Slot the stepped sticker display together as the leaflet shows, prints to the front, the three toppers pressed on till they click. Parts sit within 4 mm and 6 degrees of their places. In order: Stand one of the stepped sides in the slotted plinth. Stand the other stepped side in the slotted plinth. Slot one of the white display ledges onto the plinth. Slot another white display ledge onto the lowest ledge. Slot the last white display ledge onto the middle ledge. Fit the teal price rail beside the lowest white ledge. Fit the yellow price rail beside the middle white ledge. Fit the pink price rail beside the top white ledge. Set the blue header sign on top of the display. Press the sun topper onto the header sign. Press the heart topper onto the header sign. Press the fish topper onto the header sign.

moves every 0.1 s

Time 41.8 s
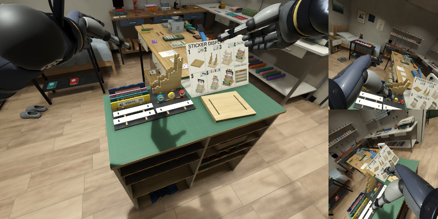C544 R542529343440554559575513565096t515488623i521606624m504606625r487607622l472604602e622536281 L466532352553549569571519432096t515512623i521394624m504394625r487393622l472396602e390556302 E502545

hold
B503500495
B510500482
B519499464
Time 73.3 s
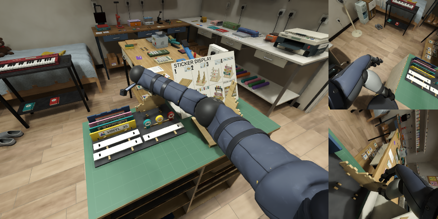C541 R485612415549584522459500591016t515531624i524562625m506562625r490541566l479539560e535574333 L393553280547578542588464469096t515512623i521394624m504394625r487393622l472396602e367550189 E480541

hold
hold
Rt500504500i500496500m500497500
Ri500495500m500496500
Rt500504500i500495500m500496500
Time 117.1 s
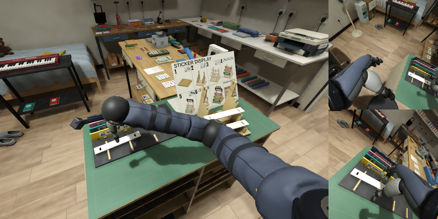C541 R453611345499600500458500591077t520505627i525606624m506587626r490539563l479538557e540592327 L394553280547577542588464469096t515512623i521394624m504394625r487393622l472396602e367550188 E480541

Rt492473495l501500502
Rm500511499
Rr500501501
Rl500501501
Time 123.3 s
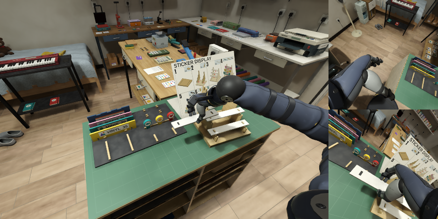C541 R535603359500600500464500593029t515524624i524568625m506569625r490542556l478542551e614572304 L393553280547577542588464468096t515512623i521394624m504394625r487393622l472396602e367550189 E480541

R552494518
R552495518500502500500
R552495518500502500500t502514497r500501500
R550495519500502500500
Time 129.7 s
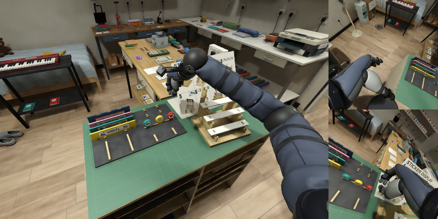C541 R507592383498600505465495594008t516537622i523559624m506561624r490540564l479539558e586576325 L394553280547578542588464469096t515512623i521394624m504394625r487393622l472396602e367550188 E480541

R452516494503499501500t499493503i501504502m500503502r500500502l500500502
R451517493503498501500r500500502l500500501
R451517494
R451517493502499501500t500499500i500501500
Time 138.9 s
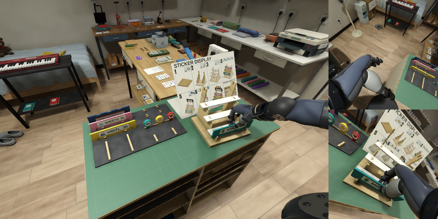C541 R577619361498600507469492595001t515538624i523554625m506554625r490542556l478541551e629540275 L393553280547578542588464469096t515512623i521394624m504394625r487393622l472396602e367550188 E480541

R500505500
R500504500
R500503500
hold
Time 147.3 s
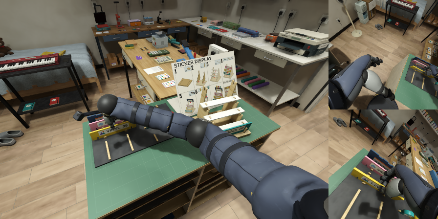C541 R440623367499600500458499591001t515537624i524554625m506554625r491540559l479540554e529590326 L394553280547578542588464469096t515512623i521394624m504394625r487393622l472396602e367550189 E480541

R515470496r500501497l500501498
R528467492500501499500
R539469490
R543472489499502500500r499501499l500501499e536495508
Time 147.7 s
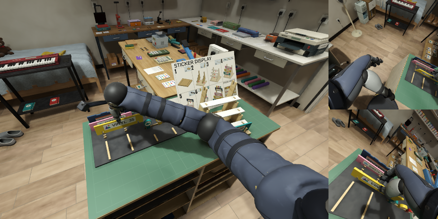C541 R452610363500600501459499591001t515537624i524554625m506554625r491541557l479541552e537587329 L393553280547577542588464468096t515512623i521394624m504394625r487393622l472396602e367550189 E480541

R545475488e538494507
R545475488
R545476489500501499500
R546477490500502499500
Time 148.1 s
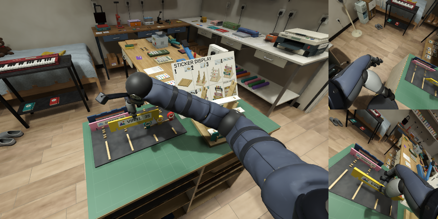C541 R471600358499600501461499592001t515537624i524554625m506554625r490542556l478542551e553585331 L393553280547577542588464468096t515512623i521394624m504394625r487393622l472396602e367550188 E480541

R548480493
R550484496499501500500
R552488499499501500500
R552491502499502499500
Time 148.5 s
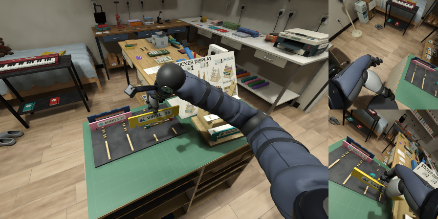C541 R493593357499600501463499593001t515537624i524554625m506554625r490542556l478542551e571584329 L393553280547577542588464468096t515512623i521394624m504394625r487393622l472396602e367550188 E480541

R552494505
R551497508e549492482
R551499509500501500500e549490478
R551500510500502500500
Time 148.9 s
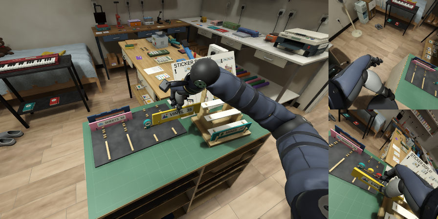C541 R515592360500600501465499594001t515537624i524554625m506554625r490542556l478542551e592581321 L393553280547577542588464468096t515512623i521394624m504394625r487393622l472396602e367550188 E480541

R551500511
R551500511
R551500510500501500500
R551501510500502500500
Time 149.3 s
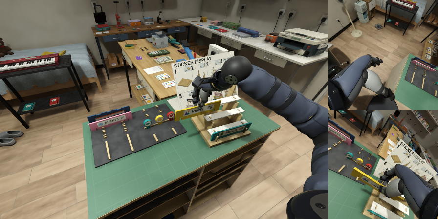C541 R537592364500600500466500594001t515537624i524554625m506554625r490542556l478542551e610575307 L393553280547577542588464468096t515512623i521394624m504394625r487393622l472396602e367550188 E480541

R551501510
R551500510500501500500
R551500510500501500500
R550502510500502500500
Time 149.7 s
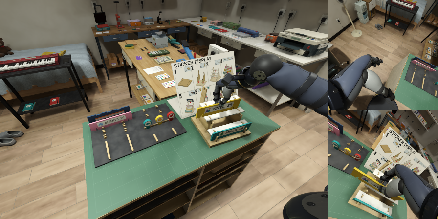C541 R559593369500600500468500595001t515537624i524554625m506554625r490542556l478542551e623562292 L393553280547577542588464468096t515512623i521394624m504394625r487393622l472396602e367550189 E480541

R546507510
R539513508
R525517505
R511517502
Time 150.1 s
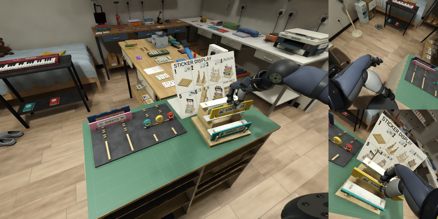C541 R574598371499600500469500595001t515537624i524554625m506554625r490542556l478542551e628549283 L393553280547578542588464469096t515512623i521394624m504394625r487393622l472396602e367550189 E480541

R503513501
R500508500
R499504500
hold
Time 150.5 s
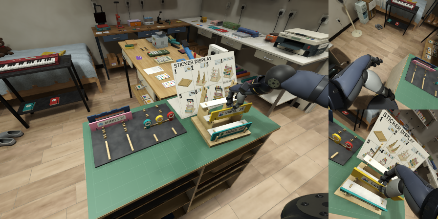C541 R574602372500600500469500595001t515537624i524554625m506554625r490542556l478542551e628549283 L393553280547578542588464469096t515512623i521394624m504394625r487393622l472396602e367550189 E480541

hold
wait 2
R498501501501500500500
R497503502503499500500
R498506502
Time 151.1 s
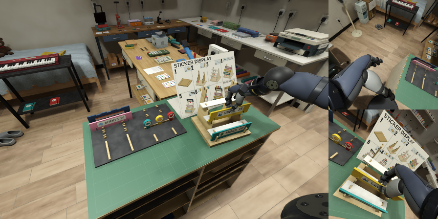C541 R573603372500600503468497595001t515537624i524554625m506554625r490542556l478542551e628549283 L393553280547578542588464469096t515512623i521394624m504394625r487393622l472396602e367550189 E480541

R500508501
R500510500
R500510500
R500508501
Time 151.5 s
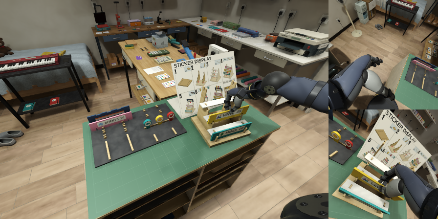C541 R573607373500600503468497595001t515537624i524554625m506554625r490542556l478542551e628550283 L393553280547578542588464469096t515512623i521394624m504394625r487393622l472396602e367550189 E480541

R500507501
R499505500
R499504500
R500504500
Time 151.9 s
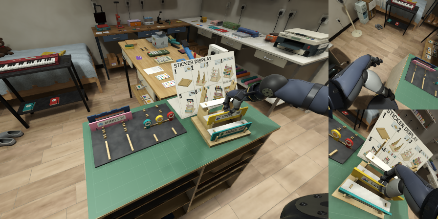C541 R573609373500600503468497595001t515537624i524554625m506554625r490542556l478542551e627551284 L393553280547578542588464469096t515512623i521394624m504394625r487393622l472396602e367550189 E480541

R500504500
hold
hold
hold
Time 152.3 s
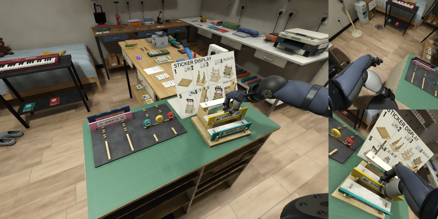C541 R573610373500600503468497595001t515537624i524554625m506554625r490542556l478542551e627551284 L393553280547578542588464469096t515512623i521394624m504394625r487393622l472396602e367550189 E480541

R500505499
R500510499t501511497i498495498m500495498r500501500
R500508500t500504499i499498499m500498499
Rt500499500i500501500m500501500r500499500
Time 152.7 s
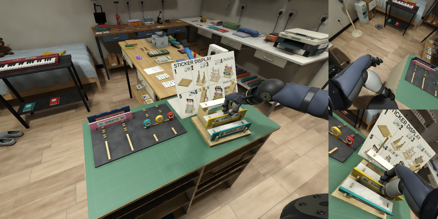C541 R573613373500600503468497595002t515537624i524554625m506554626r490542556l478542551e627552284 L393553280547578542588464469096t515512623i521394624m504394625r487393622l472396602e367550189 E480541

Rt500498500i501502500m500502500r500499500
Rt500497500i500503500m500503500
Rt500496500i500504500m500504500
Rt500496500i500506500m500506500r500499504l501498502
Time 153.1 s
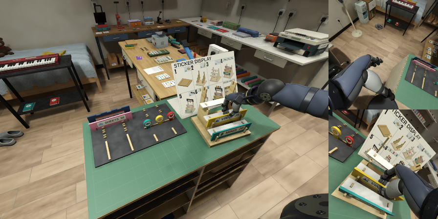C541 R573613373500600503468497595010t515533624i524558625m506558626r490541556l478542551e627552284 L393553280547578542588464469096t515512623i521394624m504394625r487393622l472396602e367550189 E480541

Rt500498500r500499503l500499503
Ri500503500r500499507l501498505
Rl500499503
hold
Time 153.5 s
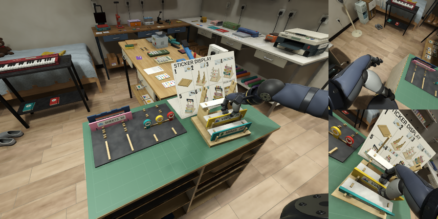C541 R573613373500600503468497595015t515532624i524562625m506562626r490540563l478540556e627552284 L393553280547578542588464469096t515512623i521394624m504394625r487393622l472396602e367550189 E480541

Rr500500502l500500502
Rr500500502
Rr500500502
Rl500500502
R500498499
R501489497
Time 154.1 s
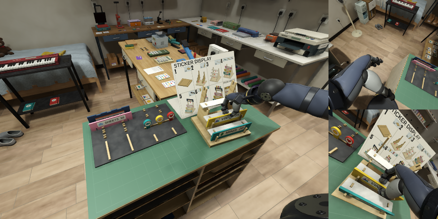C541 R573612372500600503468497595015t515532624i524562625m506562626r490540566l478540559e627551284 L393553280547578542588464469096t515512623i521394624m504394625r487393622l472396602e367550188 E480541

R501478493l501499501
R499472482
R493474473501500500500e504472479
R475486481502499501500
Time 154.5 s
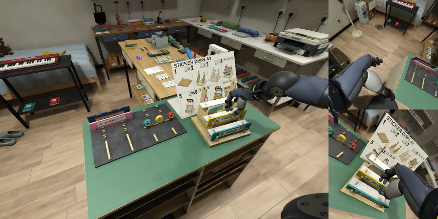C541 R571601365500600504468496595015t515532624i524562625m506562626r490540566l479539560e628542278 L394553280547577542588464468096t515512623i521394624m504394625r487393622l472396602e367550189 E480541

R457499496503499501500
R448507506503499501500
R447508509503499501500
R448506507503499502500
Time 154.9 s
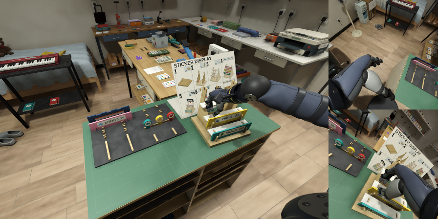C541 R549604367498600509467491594015t515532624i524562625m506562626r490540566l479539560e625561289 L393553280547578542588464469096t515512623i521394624m504394625r487393622l472396602e367550188 E480541

R447505505503499502500
R447505505503499501500
R447506506504499501500
R448507506504499501500e460530529
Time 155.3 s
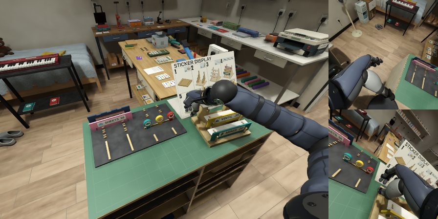C541 R526606370495599514466486593015t515532624i524562625m506562626r490540566l479539560e609582305 L394553280547578542588464469096t515512623i521394624m504394625r487393622l472396602e367550189 E480541

R448507506503499502500e458525527 L500500500
R448506506503498502500e456522524
R447506505504498501500e455520521
R447506505504499501500e455517518
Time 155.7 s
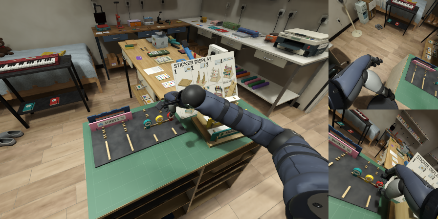C541 R503609373493598518464481591015t515532624i524562625m506562626r490540566l479539560e591592316 L393553280547578542588464469096t515512623i521394624m504394625r487393622l472396602e367550188 E480541

R448506506504499502500e456515515
R448506506503499502500e455512513
R448507505503499502500e454509511
R448506506504499502500
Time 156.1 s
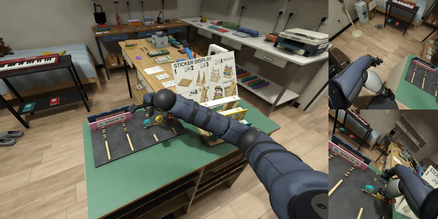C541 R480611375491597522463476590015t515532624i524562625m506562626r490540566l479539560e571597322 L393553280547578542588464469096t515512623i521394624m504394625r487393622l472396602e367550188 E480541

R448506506504499501500
R448506506504499501500
R448506505504499502500
R448506505504499502500
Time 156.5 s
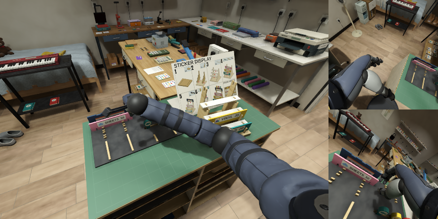C541 R457614378489595527462470588015t515532624i524562625m506562626r490540566l479539560e550598324 L393553280547578542588464469096t515512623i521394624m504394625r487393622l472396602e367550188 E480541

R449506506503499502500e457495499
R451506506503499502500e458492498
R455506506503499502500
R468509504503499502500
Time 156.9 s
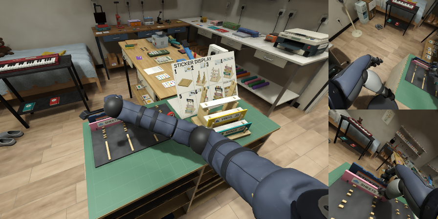C541 R437617381487594531461466586015t515532624i524562625m506562626r490540566l479539560e531596323 L394553280547578542588464469096t515512623i521394624m504394625r487393622l472396602e367550188 E480541

R482512502
R494510502
R499506501
R501504500
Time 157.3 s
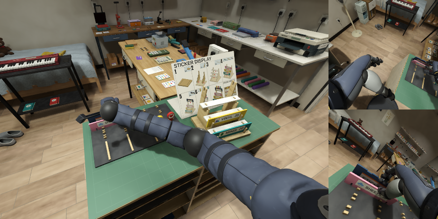C541 R434620382486594532462465585015t515532624i524562625m506562626r490540566l479539560e527596321 L393553280547578542588464469096t515512623i521394624m504394625r487393622l472396602e367550188 E480541

hold
hold
hold
hold
R499507499500499500500
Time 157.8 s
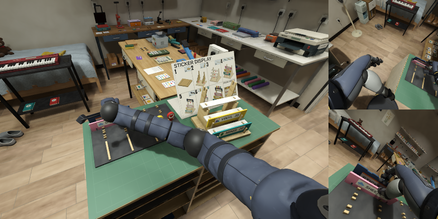C541 R434621382486594532462465585015t515532624i524562625m506562626r490540566l479539560e527597321 L393553280547577542588464469096t515512623i521394624m504394625r487393622l472396602e367550188 E480541

R498514498500499501500
R498517499500499501500
R499514500
R500509500
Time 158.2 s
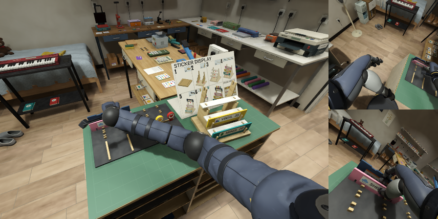C541 R433627381484593532461464585015t515532624i524562625m506562626r490540566l479539560e527599320 L393553280547578542588464469096t515512623i521394624m504394625r487393622l472396602e367550188 E480541

hold
hold
Rt500504500i500496500m500495500
Rt500505500i500495500m500494500
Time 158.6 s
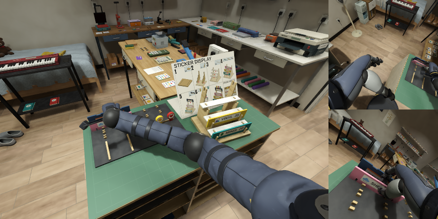C541 R433628381484593532461464585011t515533624i524560625m506560626r490540566l479539560e527600319 L393553280547577542588464469096t515512623i521394624m504394625r487393622l472396602e367550188 E480541

Rt500505500i500495500m500494500
Rt500505500i500494500m500494500
Rt500505500i500495500m500494499
Rt500500499i499494500m500499499
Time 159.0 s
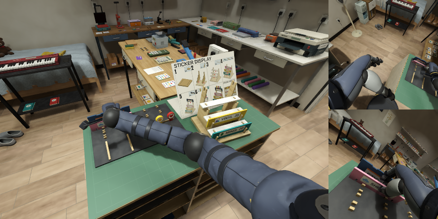C541 R433628381484593532461464585003t515536625i525555626m506554626r490540566l479539560e527600320 L393553280547577542588464469096t515512623i521394624m504394625r487393622l472396602e367550188 E480541

Rt501505498i499498499m500497498l500500499
Rt501511496i498496498m500495497r500501498l500500498
Rt502517494i498495497m499493497r500500497l501500497
Rm499493497r500500497
